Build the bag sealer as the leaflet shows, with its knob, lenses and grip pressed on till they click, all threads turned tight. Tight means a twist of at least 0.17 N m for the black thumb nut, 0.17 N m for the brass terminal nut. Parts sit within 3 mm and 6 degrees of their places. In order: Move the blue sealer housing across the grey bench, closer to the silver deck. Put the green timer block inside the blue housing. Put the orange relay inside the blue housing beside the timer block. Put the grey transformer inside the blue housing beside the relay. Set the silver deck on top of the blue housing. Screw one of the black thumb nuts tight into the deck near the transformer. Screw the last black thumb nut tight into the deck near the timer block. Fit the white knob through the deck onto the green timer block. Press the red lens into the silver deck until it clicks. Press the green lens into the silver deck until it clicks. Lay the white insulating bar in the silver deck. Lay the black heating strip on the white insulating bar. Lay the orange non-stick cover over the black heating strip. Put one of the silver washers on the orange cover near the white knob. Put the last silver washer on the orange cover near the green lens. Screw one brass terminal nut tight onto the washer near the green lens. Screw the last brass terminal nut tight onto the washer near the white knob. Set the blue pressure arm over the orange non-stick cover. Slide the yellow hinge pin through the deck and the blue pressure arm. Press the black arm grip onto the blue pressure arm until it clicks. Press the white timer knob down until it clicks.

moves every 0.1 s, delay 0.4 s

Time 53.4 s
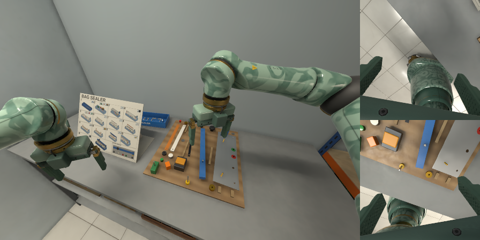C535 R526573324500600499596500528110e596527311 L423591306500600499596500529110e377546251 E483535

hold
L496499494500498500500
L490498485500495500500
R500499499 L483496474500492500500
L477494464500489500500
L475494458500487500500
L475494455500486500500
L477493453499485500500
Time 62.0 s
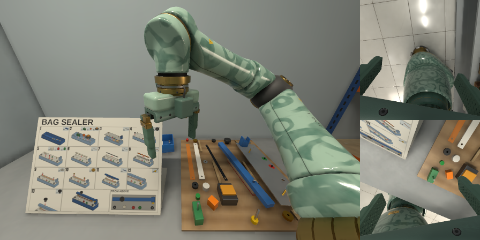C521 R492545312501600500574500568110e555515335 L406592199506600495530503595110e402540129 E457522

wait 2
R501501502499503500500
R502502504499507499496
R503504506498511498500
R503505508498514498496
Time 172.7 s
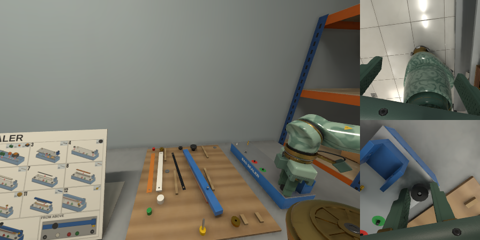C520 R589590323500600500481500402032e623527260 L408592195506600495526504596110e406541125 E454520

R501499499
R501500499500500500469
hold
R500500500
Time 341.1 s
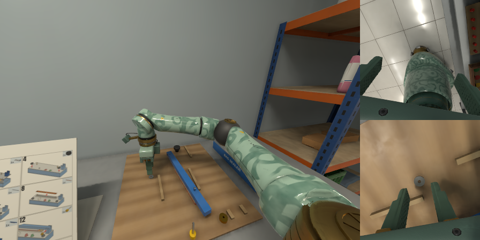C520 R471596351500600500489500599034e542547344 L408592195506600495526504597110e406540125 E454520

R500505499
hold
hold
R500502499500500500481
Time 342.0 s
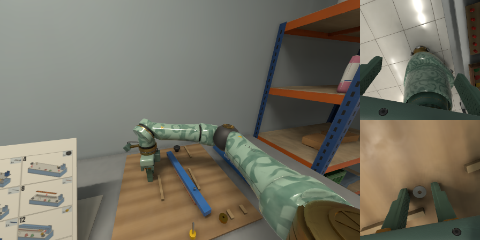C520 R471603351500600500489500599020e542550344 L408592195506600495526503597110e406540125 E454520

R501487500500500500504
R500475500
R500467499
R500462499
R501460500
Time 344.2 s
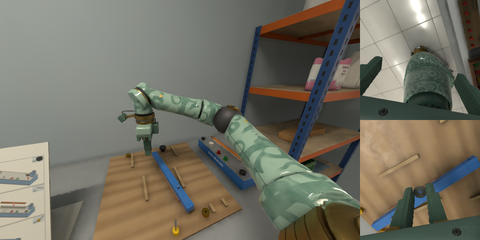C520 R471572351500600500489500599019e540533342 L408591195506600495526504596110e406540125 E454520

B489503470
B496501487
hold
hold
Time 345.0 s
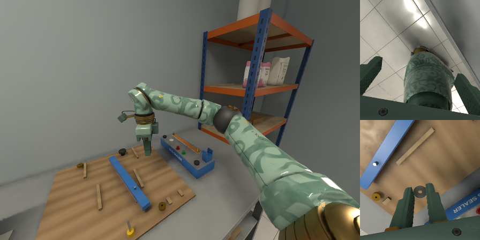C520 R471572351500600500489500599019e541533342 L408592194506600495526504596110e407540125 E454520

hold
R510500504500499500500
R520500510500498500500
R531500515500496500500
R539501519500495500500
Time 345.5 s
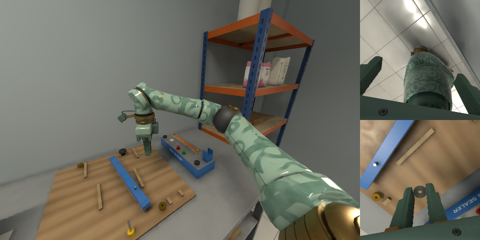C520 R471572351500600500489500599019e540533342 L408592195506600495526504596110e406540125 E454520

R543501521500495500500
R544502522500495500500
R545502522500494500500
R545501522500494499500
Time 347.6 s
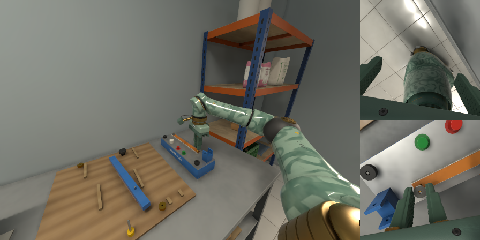C520 R524584376500600500467500594019e582541335 L408591195506600495526504596110e406540125 E454520

R501504500
hold
R500501499
R500500499
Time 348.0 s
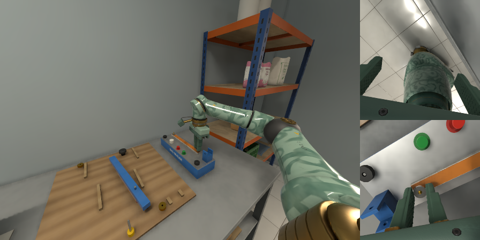C520 R524586376500600500467500594019e582542335 L408592195506600495526504596110e406540125 E454520

hold
hold
R500503500
R500505500500500501510
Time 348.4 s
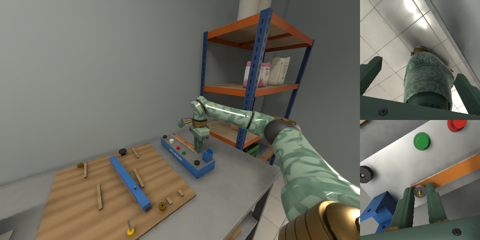C520 R524587376500600500467500594019e582542335 L408592195506600495526504596110e406540125 E454520

R501504500500500501509
hold
hold
R500498499
R500489499
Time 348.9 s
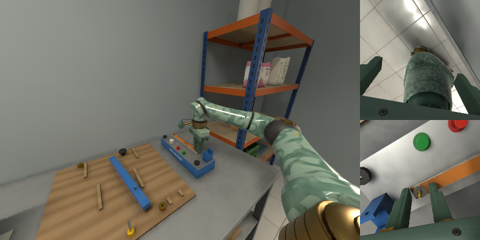C520 R524588376500600500467500594029e583543335 L408592195506600495526504596110e406540125 E454520

R499479498
R495470491500499500500
R490467482500497500503
R482478471500492499500
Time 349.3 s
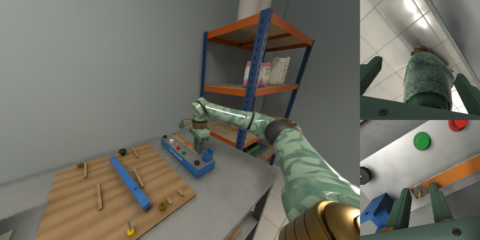C520 R524587376500600500467500594028e583542335 L408591194506600495526504596110e406540125 E454520

R476492461500487499500
R474499457500485500500e493495503
R474500456500485500503
R473501456499485500500
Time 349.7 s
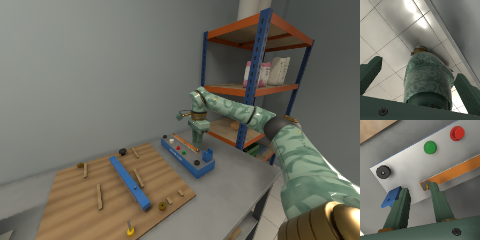C520 R519575369500600500461500592031e580539336 L408592195506600495526504596110e406540125 E454520

R473504456499485500500
R473507456499486501500
R473510456499486501503
R473514458499486500500
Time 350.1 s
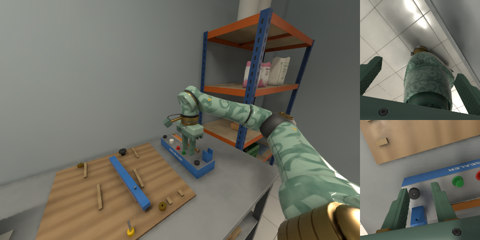C520 R508575351500600501442500581034e576537337 L408592195506600495526504596110e406540125 E454520

R474517459500487500500e471500507
R476520461499488501500
R480523466499491501500
R487524479499495500500
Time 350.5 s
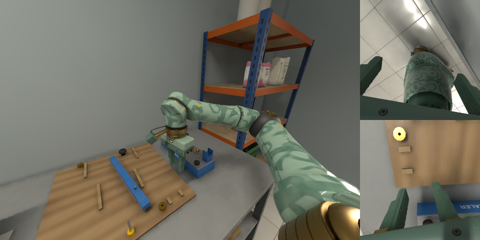C520 R496579332500600501426500567037e566537341 L408592195506600495526504596110e406540125 E454520

R494521490
R498512497
R500504499
hold
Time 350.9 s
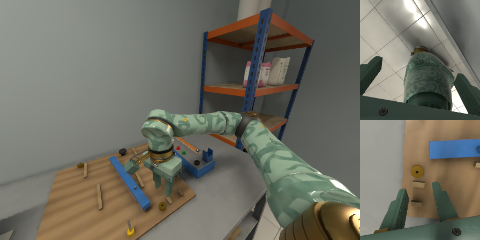C520 R488588319501600500418500557037e555540343 L408592195506600495526504596110e406540125 E454520

hold
R501508499
R501516499
R501519499
R501518499
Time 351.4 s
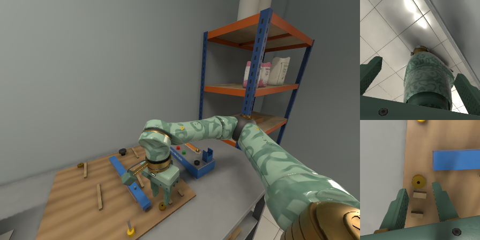C520 R487592318500600500418500557037e554541343 L408592195506600495526504596110e406540125 E454520

R501515499
R501510500
R500504500
hold
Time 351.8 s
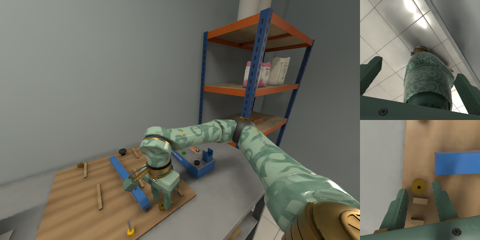C520 R487598318500600500418500557037e555545343 L408592195506600495526504596110e406540125 E454520

R501500499
R501500499500500500463
hold
R500499500
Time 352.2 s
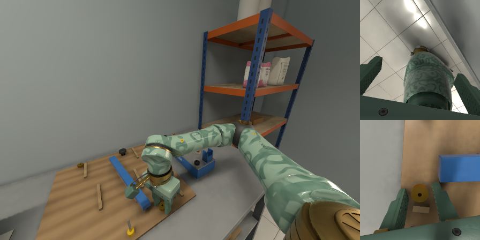C520 R487602318500600500418500557037e555547343 L408592195506600495526504596110e406540125 E454520

hold
hold
R500494500
R501488500
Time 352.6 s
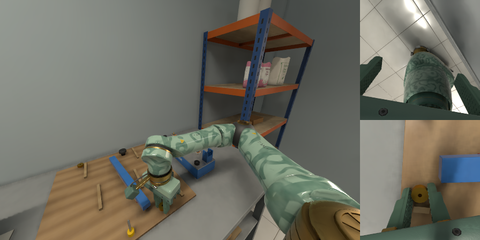C520 R488602318500600500418500557024e555547343 L408592195506600495526504596110e406540125 E454520

R501481499
R500474499
R500471499
R501471500
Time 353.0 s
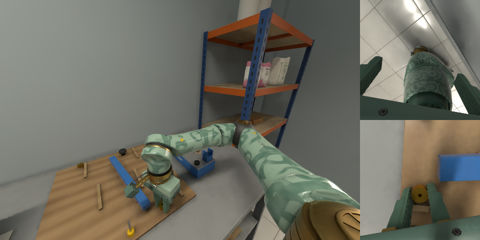C520 R488600318500600500418500557024e555546343 L408592195506600495526504596110e406540125 E454520

R501477500
R501484499
R500492499
hold
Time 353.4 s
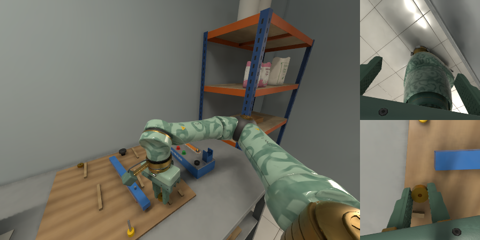C520 R488588318500600500418500557024e555540343 L408592195506600495526504596110e406540125 E454520

hold
hold
R504497505500496501500
R507494511500492501500
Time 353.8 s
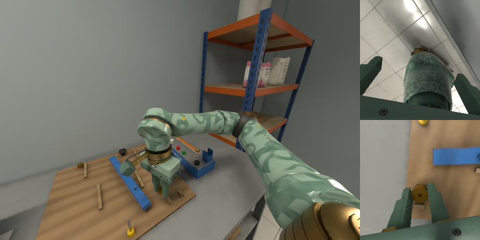C520 R488584318500600500418500557024e554538343 L408592195506600495526504596110e406540125 E454520

R512492517501488500500
R515491521501485500500
R516490523500484500500
R517489525500483499500
R517490526501482499500
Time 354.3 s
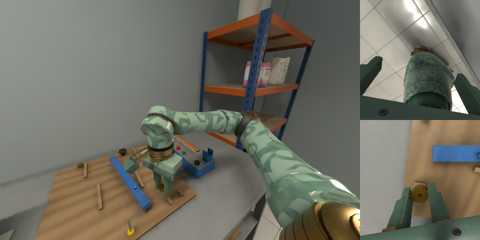C520 R490583321499600500413500550024e559537342 L408592195506600495526503596110e406540125 E454520

R517491525501482500500
R517492525501483500500
R517493525501483500500
R516495524500482500500
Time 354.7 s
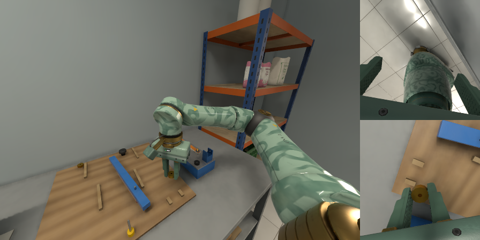C520 R497578331500600499404500527024e568536340 L408592195506600495526503597110e406540125 E454520

R515496522500482500500
R514497521501482500500
R514498520501482499500
R514498521501483500500
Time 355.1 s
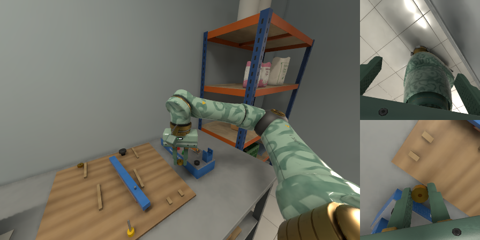C520 R504576342499600500400499500024e575535338 L408592195506600495526503597110e406540125 E454520

R514498521500483500500
R514498521501482500500
R514499520501482500500
R514499520501482500500
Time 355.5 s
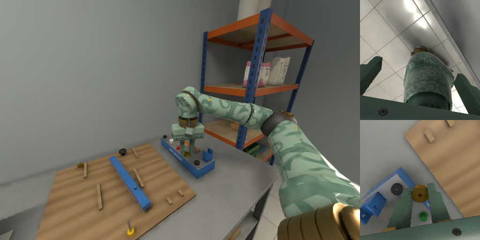C520 R510575351500600500404500474024e579536336 L408592195506600495526503597110e406540125 E454520

R514500521501483500500
R514500521500483499500
R514500521500483499500
R514504521501484500500
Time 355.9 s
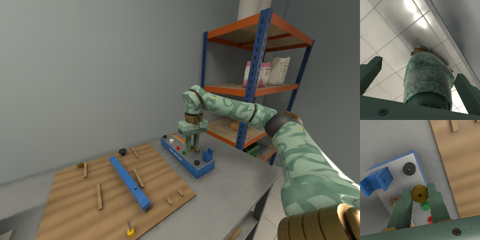C520 R516574361499600500414499449024e582536335 L408592195506600495526503596110e406540125 E454520

R514509520501488500500
R510515514500493500500
R504518507
R501512502
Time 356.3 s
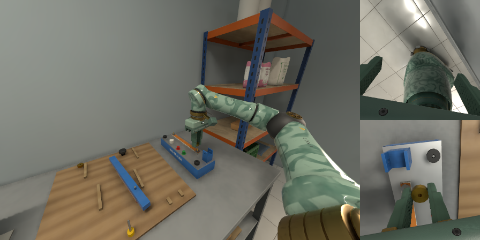C520 R522575370500600500430500429024e583536334 L408592195506600495526503596110e406540125 E454520

hold
hold
hold
R498502502e498497502
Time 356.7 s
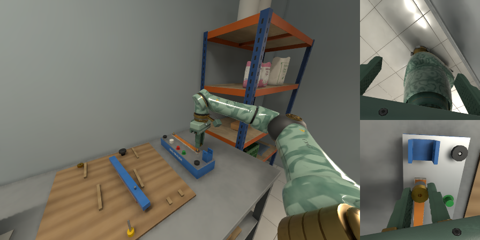C520 R526582375500600500436500423024e584539334 L408592195506600495526504596110e406540125 E454520

R495504504e495496503
R496505503e497498501
R499506501
R500506499
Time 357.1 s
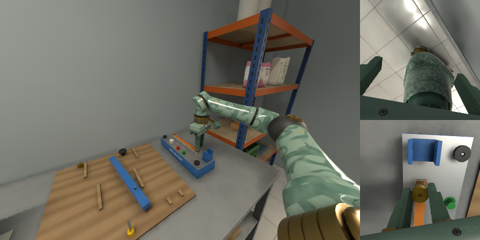C520 R526582375500600500436500423024e583538334 L408592195506600495526504596110e406540125 E454520

R500506499
R500506500
R501505500
hold
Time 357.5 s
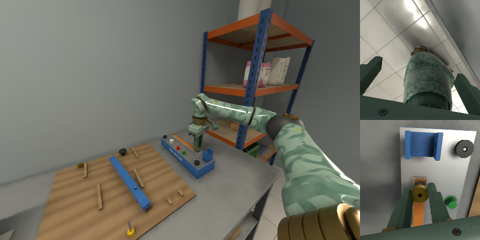C520 R524585376500600500436500423024e582538335 L408592195506600495526504596110e406540125 E454520

hold
R501502500500520500500
R501502500500541500500
R501502500500549500500
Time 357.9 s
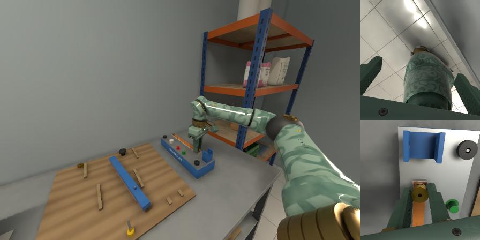C520 R524587376500600500436500423024e582539335 L408592195506600495526503597110e406540125 E454520

R501502500500550500500
R501502500500550501500
R501502500500550501500
R501502500499550501500
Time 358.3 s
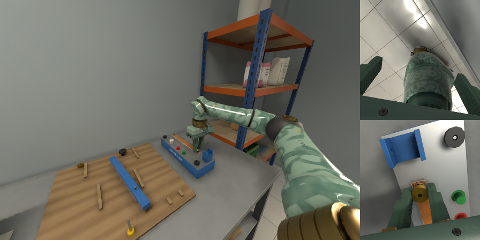C520 R524587377500600500408500461024e582540335 L408592195506600495526503596110e406540125 E454520

R501502500499550501500e500499501
R501502499499550500500
R501502499499550500500
R501502499499550501500
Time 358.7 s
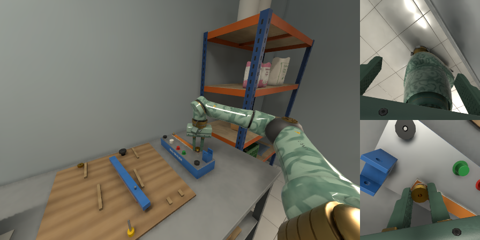C520 R524587377500600500406500533024e583541335 L408592195506600495526503596110e406540125 E454520

R501502499499550500500
R501502499499550500500
R501502499499550500500
R501502499499550500500
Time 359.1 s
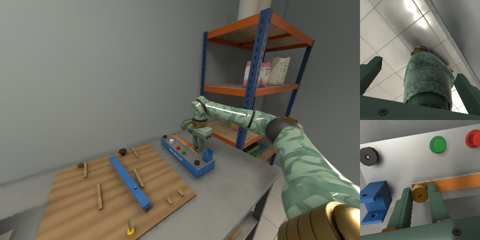C520 R524587376500600500453499588024e583541335 L408591195506600495526503596110e406540125 E454520

R501502499499546501500
R501502499499529501500
R501502499499511500500
hold
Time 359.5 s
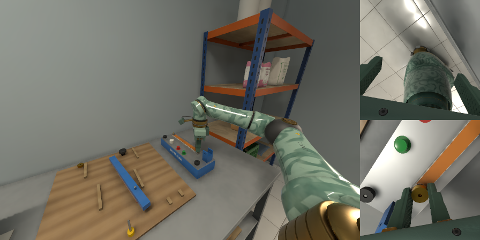C520 R524587376500600501525499597024e582542335 L408592195506600495526503596110e406540125 E454520

hold
R501502499499500500510
R501502499499500500508
hold
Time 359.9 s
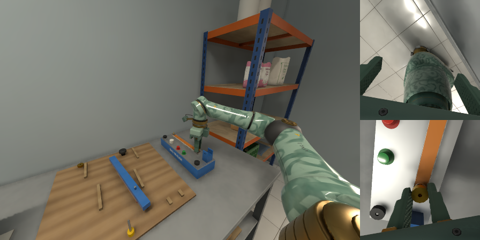C520 R524587377500600501549499587024e583543335 L408592195506600495526503596110e406540125 E454520

hold
R500499499500488500500
R500499500500466500500e500495500
R500499500501451500500
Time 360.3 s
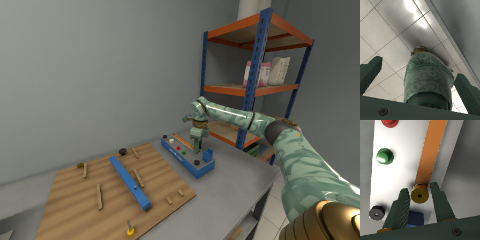C520 R524587376500600500549500587032e583543335 L408591194506600495526504596110e406540125 E454520

R500499500501446500500
R501500499501445499500
R500500500501444499500
R500499500500444500500
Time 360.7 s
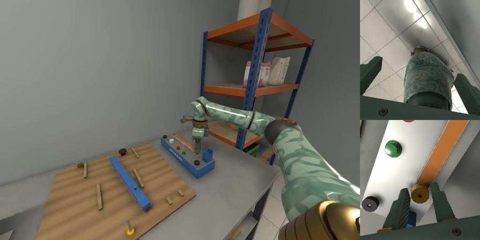C520 R524587376499600500508500600032e583542335 L408592195506600495526504596110e406540125 E454520

R500499500500445500500
R501499499501445500500
R501500499501445500500e501496500
R501500500501445500500
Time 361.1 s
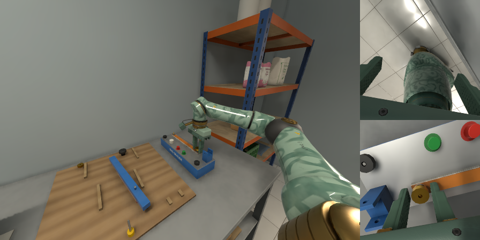C520 R524587376500600500431500573032e582541335 L408592195506600495526504596110e406540125 E454520

R500499500501445500500
R500499500500445499500
R500499500500445499500
R500499499501445500500
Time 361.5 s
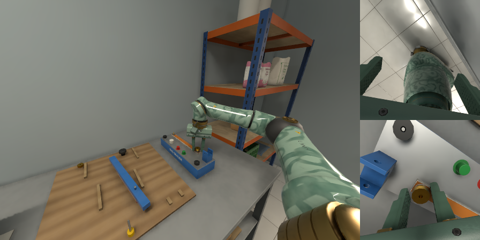C520 R524587376500600500400500499032e583540335 L408592195506600495526504596110e406540125 E454520

R501500499501445500500
R501500500500445500500e501496500
R500499500500445500500
R500499500501445500500
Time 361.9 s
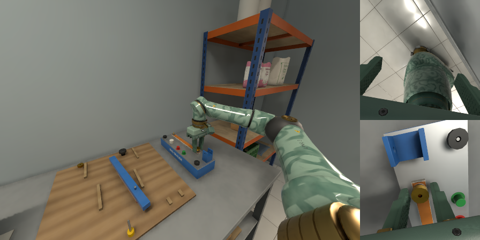C520 R524587376500600500433500426032e583540335 L408592195506600495526504596110e406540125 E454520

R501500499500445500500
R501500500500445500500
R500499500501445500500
R500499500501457500500
